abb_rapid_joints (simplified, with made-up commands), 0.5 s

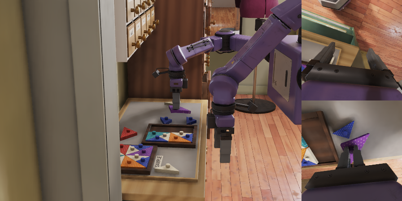R joints 92 59 85 109 -57 -105 -90, 485 -244 86, 0 -1 -100, -11 -99 1, 15. L joints 168 17 -6 129 -13 -46 21, 390 310 124, 0 0 -100, 0 100 0, 94. Torso joints 709. Base. Camera 612 1492 666, -1 -95 -31, -100 2 -2
T_ROB_R: MoveAbsJ [92.3,58.6,84.9,108.5,-57.2,-105.2,-90.5], v10, fine, tool0;
T_ROB_R: g_MoveTo 14.6;
T_ROB_L: MoveAbsJ [168.0,17.3,-6.3,128.6,-12.6,-46.1,21.4], v10, fine, tool0;
T_ROB_L: g_MoveTo 94.0;
Set_torso [709.4];
Set_base [0.0,0.0,0.0];

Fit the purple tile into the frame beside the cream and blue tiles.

T_ROB_R: MoveAbsJ [87.2,44.9,90.5,110.0,-57.8,-108.5,-127.9], v200, fine, tool0;
T_ROB_R: g_MoveTo 12.6;
T_ROB_L: MoveAbsJ [167.9,17.3,-6.3,128.6,-12.7,-46.0,21.3], v10, fine, tool0;
Set_base [0.1,0.0,0.0];
